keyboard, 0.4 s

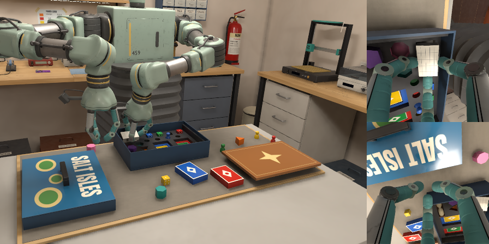R -215 377 828, 0 100 -1, 32 0 95, 18, tips 0 -17 147, 14 8 146, -15 8 146. L -145 439 1008, -19 93 31, -79 -33 51, 34, tips 0 27 146, 22 -14 146, -19 -11 146. Base. Camera 501, 2 36 93, 100 -6 0

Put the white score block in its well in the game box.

L> d1 f1 w1 x15 index -1 0 0 middle 1 -1 0
